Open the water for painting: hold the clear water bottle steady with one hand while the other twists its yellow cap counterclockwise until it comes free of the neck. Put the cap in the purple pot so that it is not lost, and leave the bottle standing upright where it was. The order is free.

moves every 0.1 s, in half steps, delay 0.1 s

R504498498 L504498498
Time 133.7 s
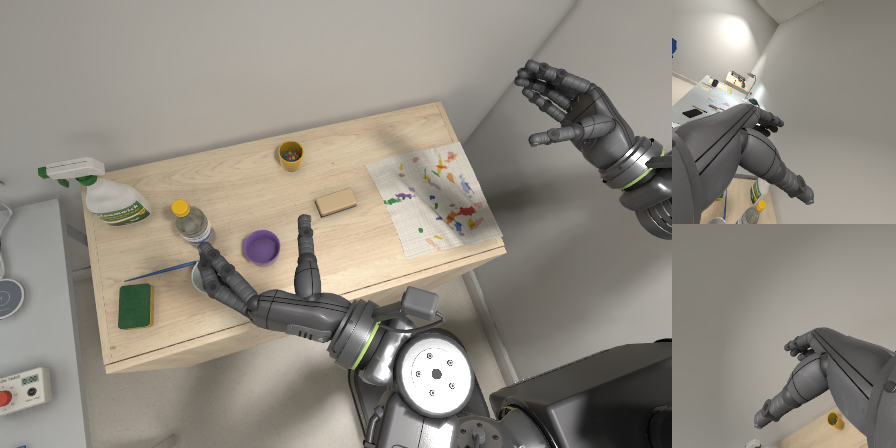C570 R566591321401500511511502599081t513490603i518589604m503590605r489590602l476588586e677600311 L489595279462517591592511537081t513510603i518411604m503410605r489410602l476412586e510598177

R504494498 L504494498
R504480498e500482500 L504480498e500482502
R502462498e500464500 L502460498e500464502
R502442498e500448500 L502440498e500446502
R504434498e500440498 L504432498e502440502
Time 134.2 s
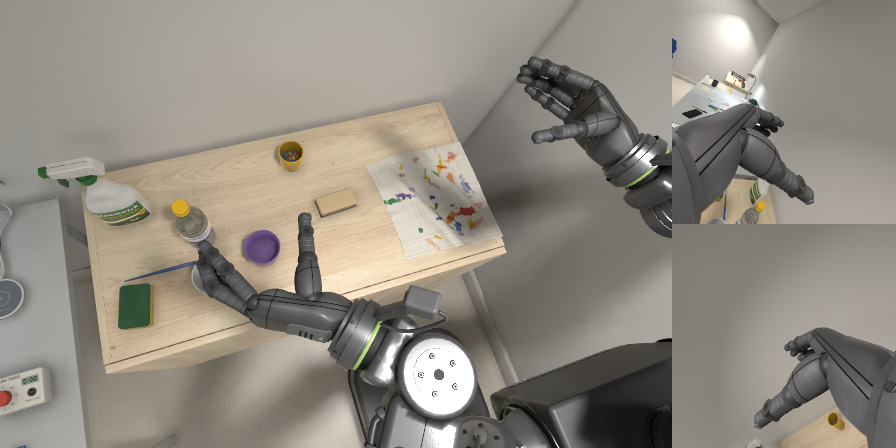C570 R566588321401500511511502599081t513490603i518589604m503590605r489590602l476588586e677595310 L489591279462517591592511537081t513510603i518411604m503410605r489410602l476412586e510593177

R504434498e500442500 L504434498e500440502
R504436498e500442500 L504438498e500440502
R504444499e500444502 L504444498e498442502
R502458500e501452504 L502458500e496448501
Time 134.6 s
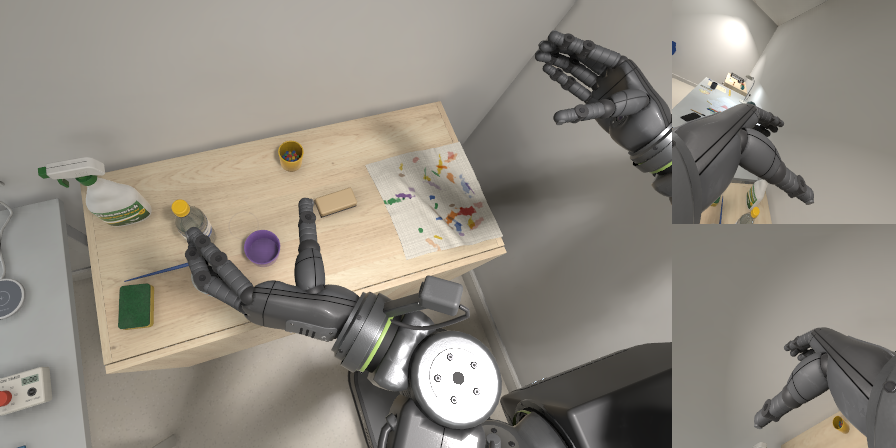C570 R566578321401500511511502599081t513490603i518589604m503590605r489590602l476588586e677586310 L489581279462517591592511537081t513510603i518411604m503410605r489410602l476412586e510584177

hold
hold
L504496498
R504498498
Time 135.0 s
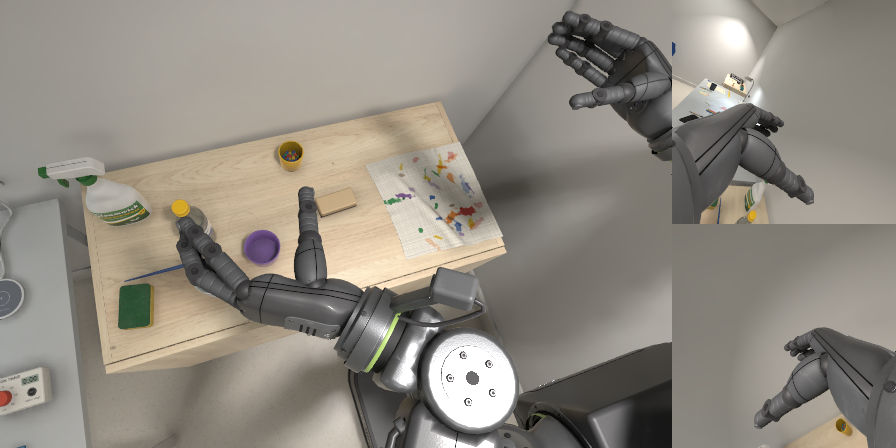C570 R566574321401500511511502599081t513490603i518589604m503590605r489590602l476588586e677582311 L489578279462517591592511537081t513510603i518411604m503410605r489410602l476412586e510580177

hold
hold
L498510500500502500500e507496495
L490524503500506500500e509498491
L479552507498512498500e496518486
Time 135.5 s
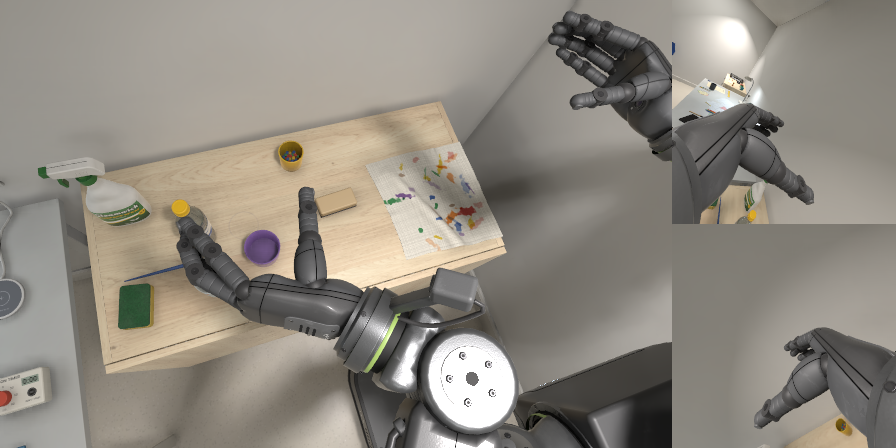C570 R566574321401500511511502599081t513490603i518589604m503590605r489590602l476588586e677582311 L488579280462517591593511536081t513510603i518411604m503410605r489410602l476412586e511580176

L467576512496518497500e478542485
L456602516496524497500
L446620519493528495500
L444632523493532495500
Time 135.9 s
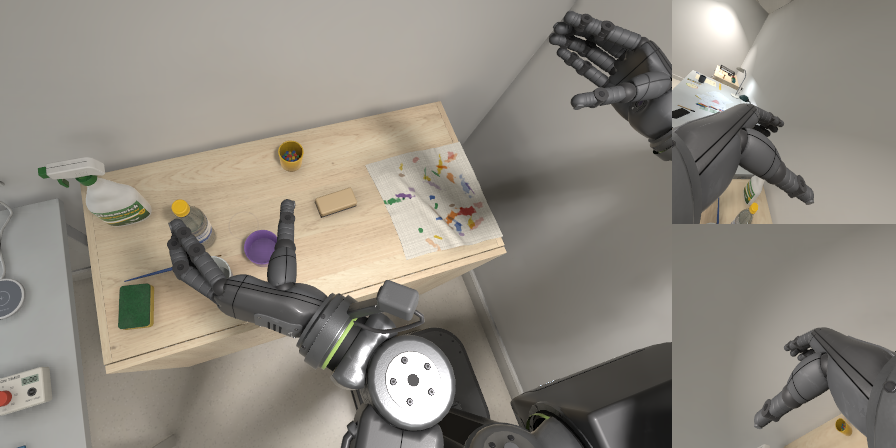C570 R566574321401500511511502599081t513490603i518589604m503590605r489590602l476588586e677582311 L482593282473519594596510525081t513510603i518411604m503410605r489410602l476412586e506588174

L444634523493532495500
L448630523493530495500
L450624516493528495500e467592494
L450620516493526495500e461640493
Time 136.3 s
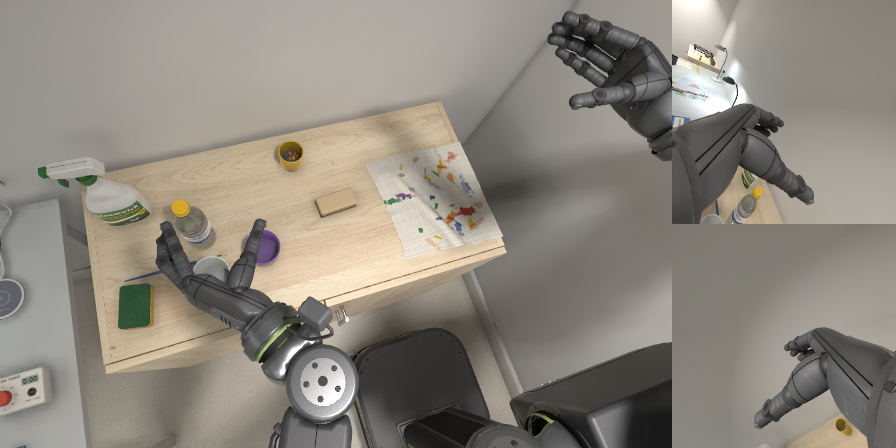C570 R566574321401500511511502599081t513490603i518589604m503590605r489590602l476588586e677582311 L473613286490523597599508508081t513510603i518411604m503410605r489410602l476412586e502599172

L450620518493528495500e463668497
Re498500500 L451622524493528495500e473660507
L451628528492530497500e480630519
L451632528492532497500e483600528
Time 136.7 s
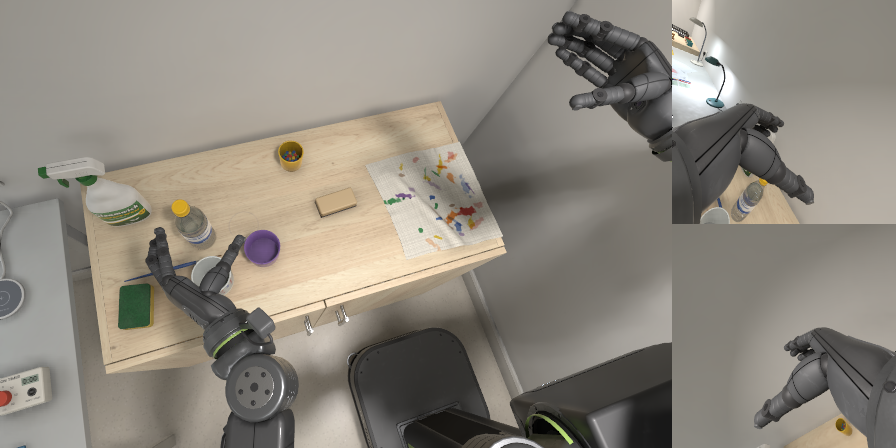C570 R565574321401500511511502599081t513490603i518589604m503590605r489590602l476588586e677582311 L465633289506526596600505493081t513510603i518411604m503410605r489410602l476412586e497623172

L449636529491532495500e482572535
L445636525493530495500e479554543
L442638523493528495500e474540552
L446628519493524495500e475536556
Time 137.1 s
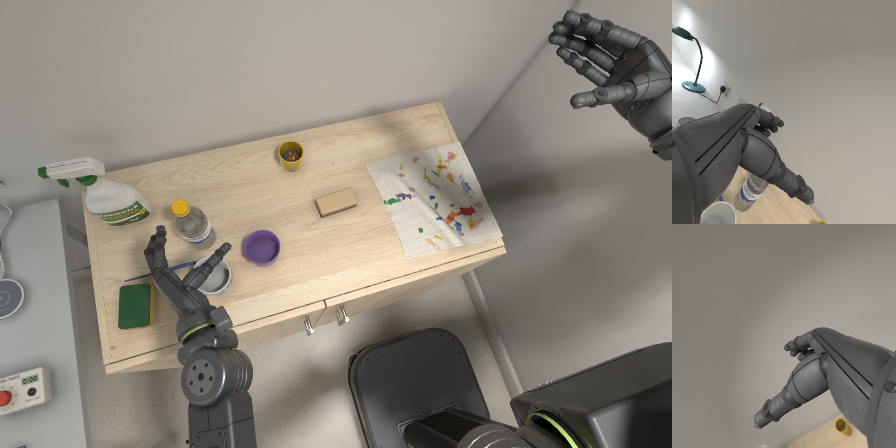C570 R566574321401500511511502599081t513490603i518589604m503590605r489590602l476588586e678582311 L457654295523529593597503475081t513510603i518411604m503410605r489410602l476412586e494634178

L457600513496516497500
L471568508498510498500
L480548504
L489540505498504498500
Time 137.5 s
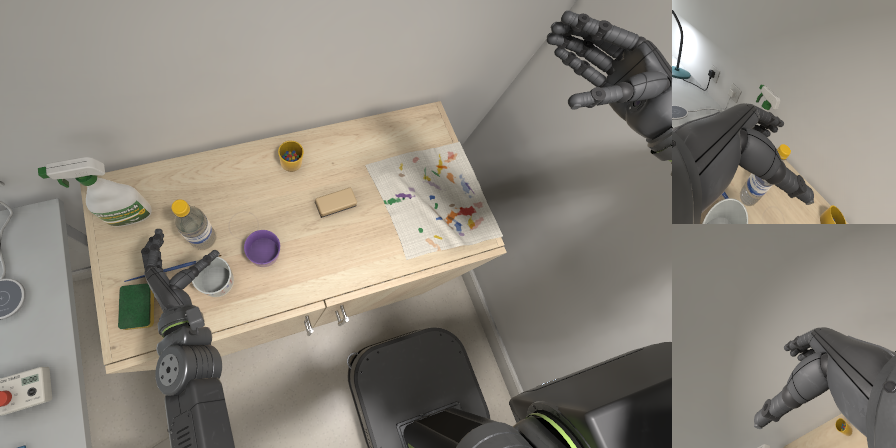C570 R565574321401500511511502599081t513490603i518589604m503590605r489590602l476588586e678582311 L451668297531530590594501467081t513510603i518411604m503410605r489410602l476412586e491638184

L486538504e482486533
L484536504498502500500e475458539
L479546507e467436557
L463574513
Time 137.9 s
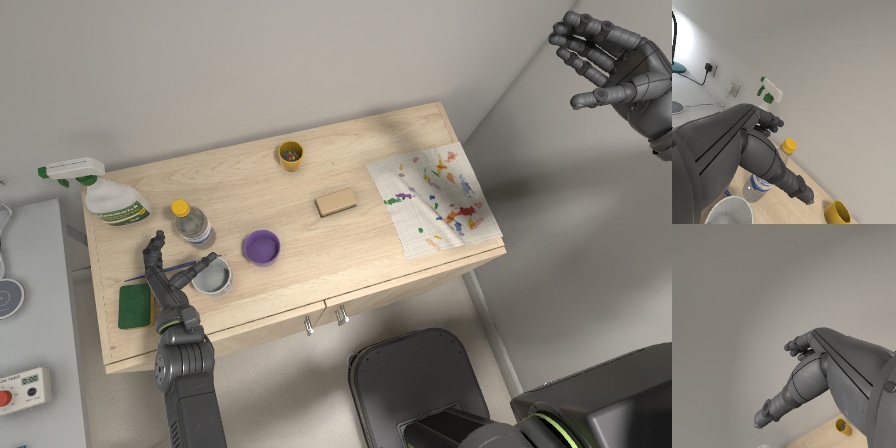C570 R566574321401500511511502599081t513490603i518589604m503590605r489590602l476588586e678582311 L449674298534530589593500464081t513510603i518411604m503410605r489410602l476412586e488634189

L452600518
L444620523e469480671
L449624525e485530667
L461614523e501566635
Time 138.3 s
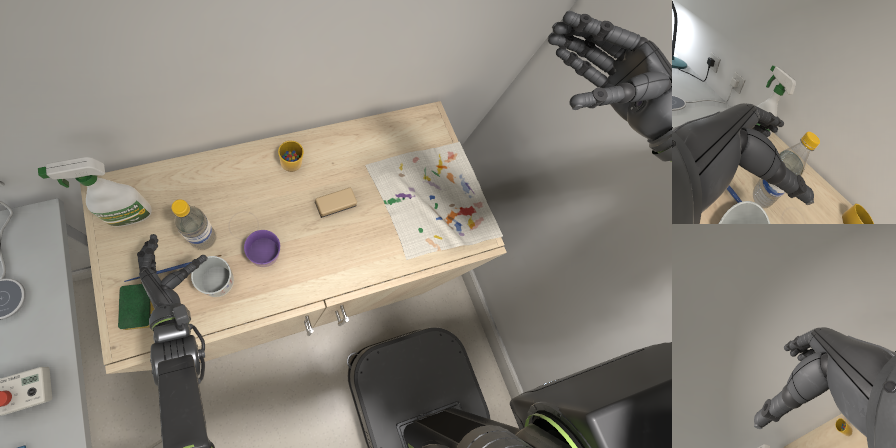C570 R566574321401500511511502599081t513490603i518589604m503590605r489590602l476588586e677582311 L440691301533531589594501465081t513510603i518411604m503410605r489410602l476412586e482628213

L472594518e512578595
L483564510
L491538505
hold
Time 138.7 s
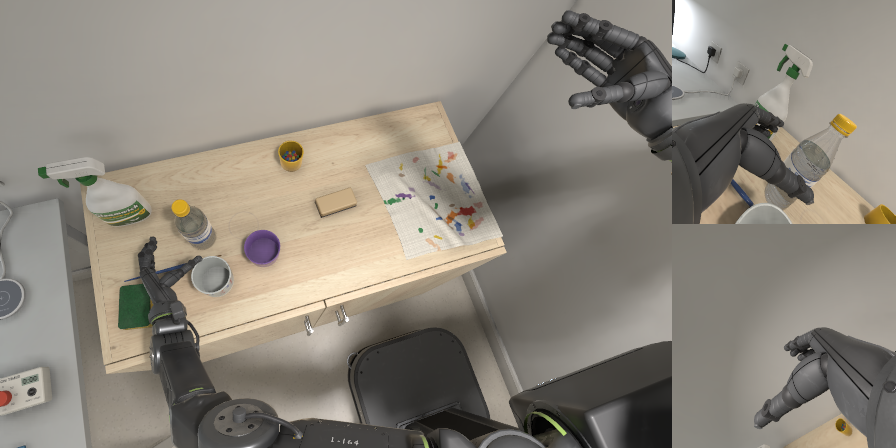C570 R566574321401500511511502599081t513490603i518589604m503590605r489590602l476588586e678582311 L437703303533530589594501465081t513510603i518411604m503410605r489410602l476412586e484638225

hold
hold
L502498498
hold
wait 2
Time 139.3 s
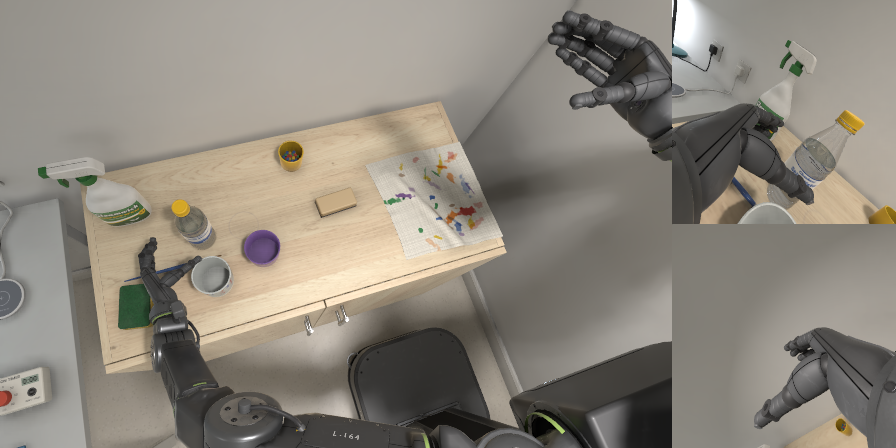C570 R566574321401500511511502599081t513490603i518589604m503590605r489590602l476588586e678582311 L436704303533531589594500466081t513510603i518411604m503410605r489410602l476412586e484639226

hold
L504496498
L506494497
hold
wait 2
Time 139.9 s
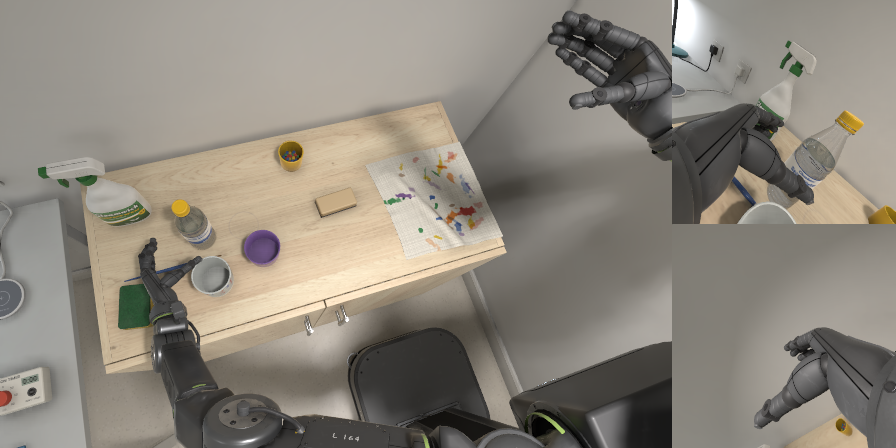C570 R566574321401500511511502599081t513490603i518589604m503590605r489590602l476588586e678582311 L436704303533531589594500466081t513510603i518411604m503410605r489410602l476412586e484639225

hold
L505504507
L508510517
L512522535e511534527
L516532550e520546534
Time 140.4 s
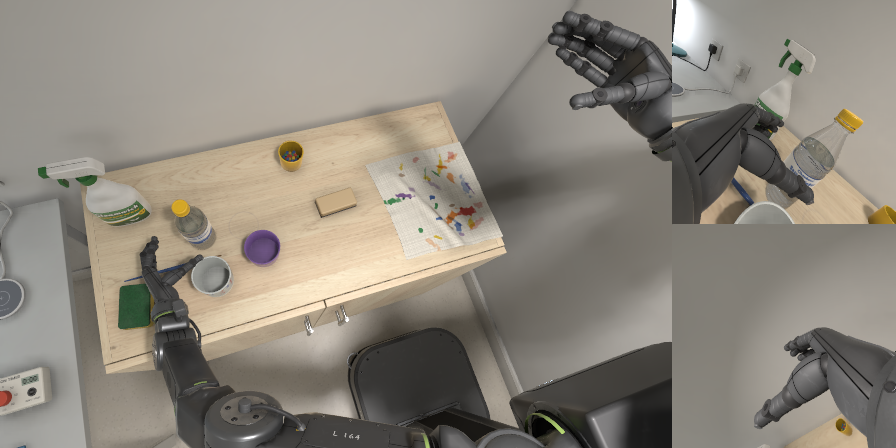C570 R566574321401500511511502599081t513490603i518589604m503590605r489590602l476588586e678582311 L437706306533531589594500465081t513510603i518411604m503410605r489410602l476412586e485640227

L522536566e524554547
L528534575e529552557
L530524575
L529514569
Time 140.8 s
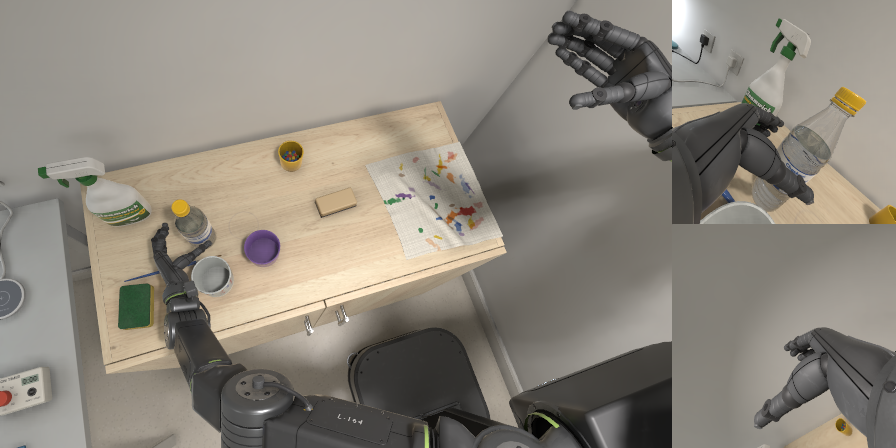C570 R566574321401500511511502599081t513490603i518589604m503590605r489590602l476588586e678582311 L440711317533530589594500465081t513510603i518411604m503410605r489410602l476412586e488648235

L523506554
L517502540
L511498525
hold
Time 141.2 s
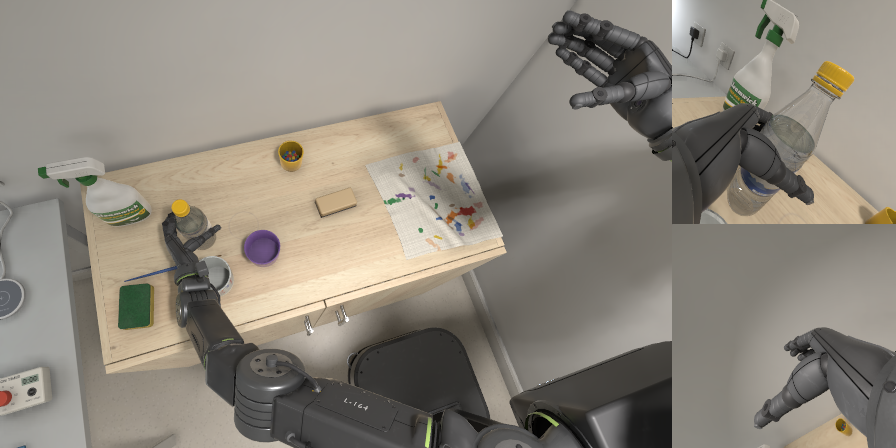C570 R566574321401500511511502599081t513490603i518589604m503590605r489590602l476588586e677582311 L443712324533531589594500465081t513510603i518411604m503410605r489410602l476412586e491651240

hold
hold
hold
Lt500496501m500505500r500505500l500503502
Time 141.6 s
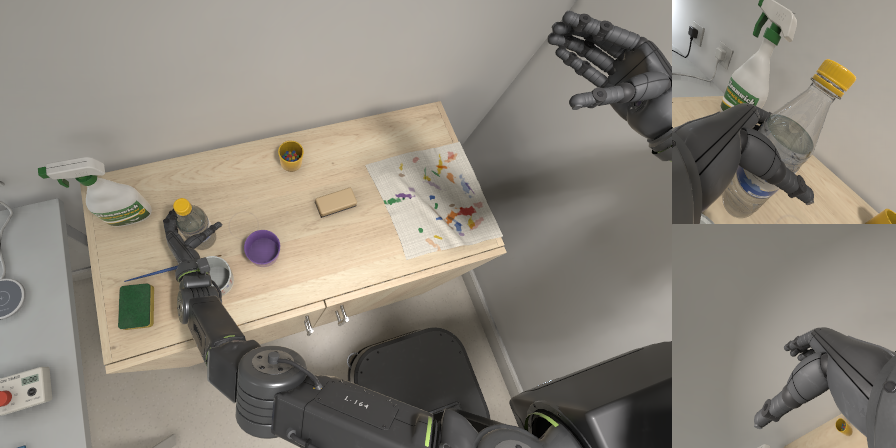C570 R566574321401500511511502599081t513490603i518589604m503590605r489590602l476588586e678582311 L443712325533531589594500466081t513510603i518411604m503410605r489410602l476412586e491651241

hold
Lt500496501m500505500r500505500l500503502
Lt500494500m500505500r500505500l500504502
Lt500494500m500505500r500505500l500504502
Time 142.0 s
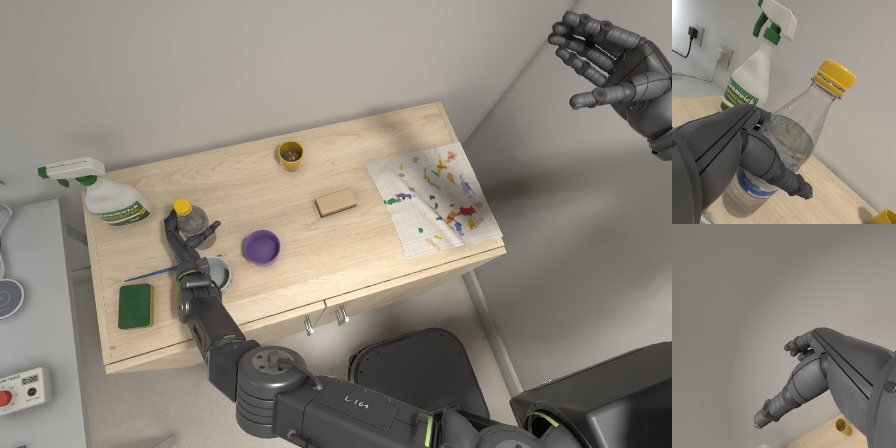C570 R566574321401500511511502599081t513490603i518589604m503590605r489590602l476588586e678582311 L443712325533531589594500466079t513505605i518411604m503417605r490417602l476416588e491651241

Lm500505500r500505500
Lt500495500m500505500r500505500l500503501
Lt500494500m500505500r500505500l500503501
Lt500494500m500505500r500505500
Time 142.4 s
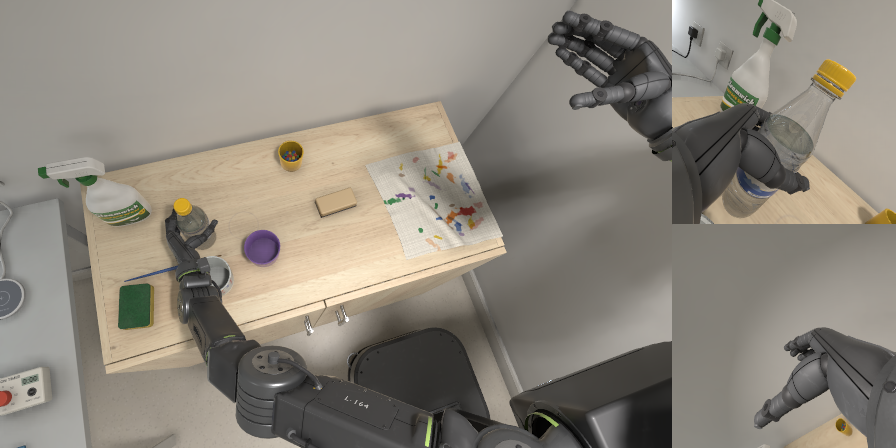C570 R566574321401500511511502599081t513490603i518589604m503590605r489590602l476588586e678582311 L443712325533531589594500466068t513498604i518411604m503423605r490423602l476421590e491651241

Lt500495500m500505500r500505500l500505502
Lt500495500m500505500r500505500l500510502
Lt499500500m500505500r500499500
Lm500505500r500499500l501501500
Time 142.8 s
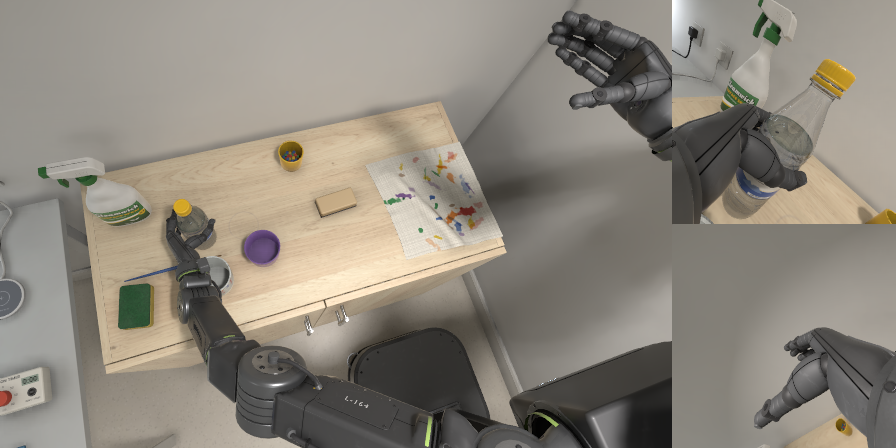C570 R565574321401500511511502599081t513490603i518589604m503590605r489590602l476588586e678582311 L443712325533531589594500466062t513495604i518411604m504429605r490427602l476427592e491651241

Lm500505500
Lt500494500i500503501m500501500r500501500l501497500
Lt501484499i500508502m500503499r500502500l500499500
Lt502474496i500513503m500506498r500503500
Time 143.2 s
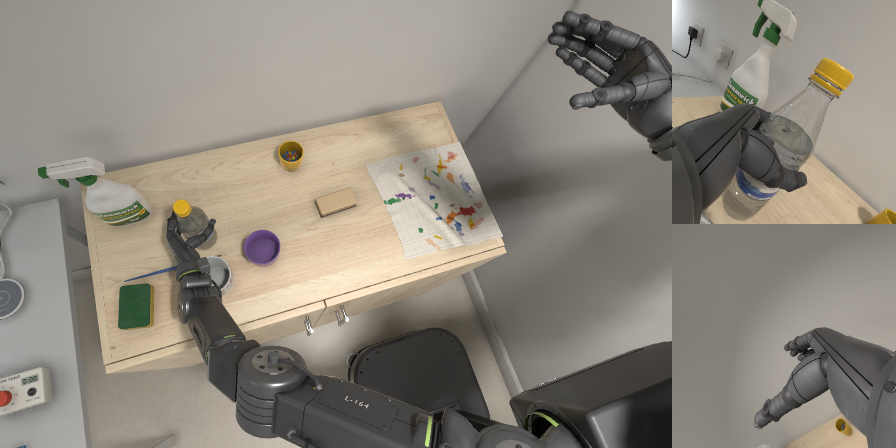C570 R566574321401500511511502599081t513490603i518589604m503590605r489590602l476588586e678582311 L443712325533531589594500466058t513492604i518414605m504430605r490426602l477424591e491651241

Lt502473496i500512503m500509498r500504500l500502501
Lt501474495i500511502m500513498r500505500l500504501
L504498498m500513498r500505500
Lt501474495r500505500
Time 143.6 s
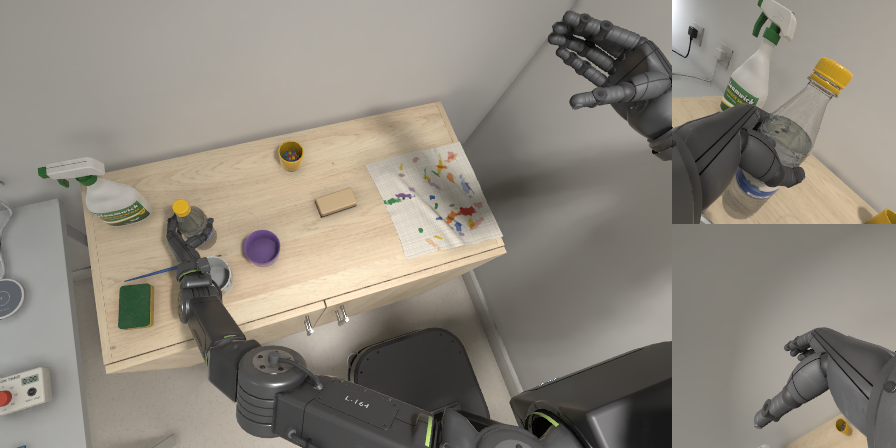C570 R566574321401500511511502599081t513490603i518589604m503590605r489590602l476588586e677582311 L443712325533531589594500466051t513489604i518421607m503431605r489428602l477426592e491651241

Li500505501
hold
hold
L504490498
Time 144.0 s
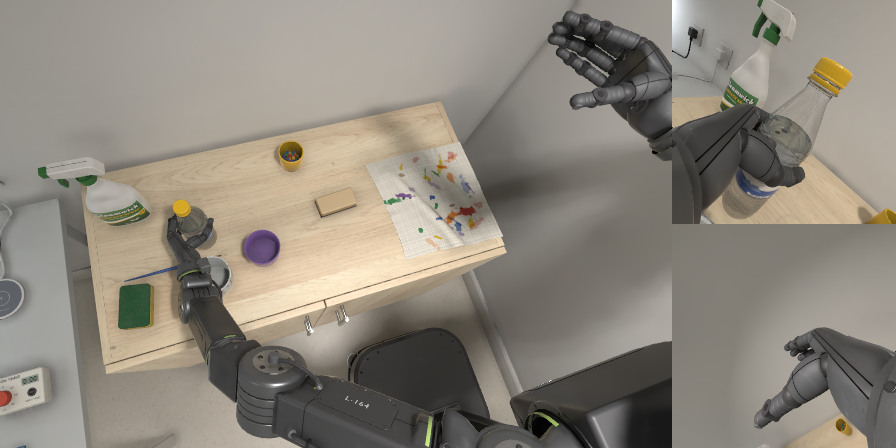C570 R566574321401500511511502599081t513490603i518589604m503590605r489590602l476588586e677582311 L443712325533531589594501466051t513489604i518420607m503432605r489428602l477426592e491651241

L504480498
L502462498
L502442500
L504426498
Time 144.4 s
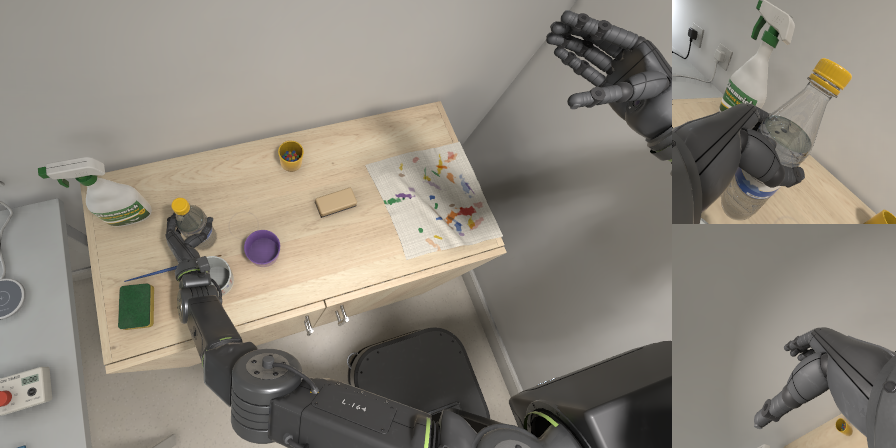C570 R565574321401500511511502599081t513490603i518589604m503590605r489590602l476588586e678582311 L443709325533531589594500466051t513489604i517420607m503432605r489428602l476426592e489647238

L508414497500502500500
L518416496500506500500
L533424494500510500500
L560444492500518500500
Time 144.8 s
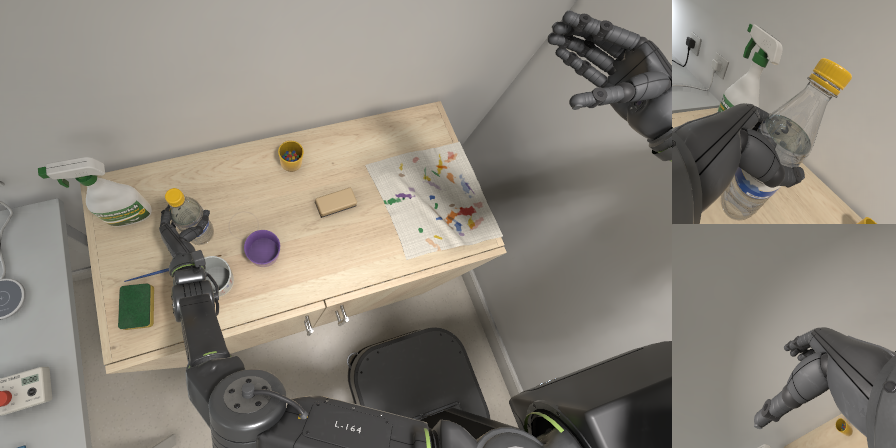C570 R566574321401500511511502599081t513490603i518589604m503590605r489590602l476588586e678582311 L445697325534531589593500464051t513489604i517420607m503432605r489428602l476426592e485638230

L586460491500526500500
L612476490500534500500
L628486490500538500500
L636492489500542500500
